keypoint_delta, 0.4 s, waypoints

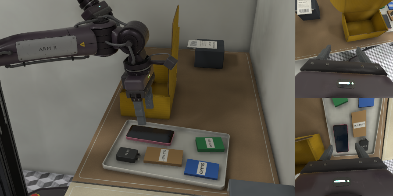R -8 503 777, 13 99 -4, -24 -1 -97, 72. L -122 435 1182, 61 74 -28, -41 0 -91, 83. Base. Camera 593, 0 51 86, 100 1 0

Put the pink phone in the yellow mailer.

R509521511498499500497500500 L498500501501500500501500500 B500500500
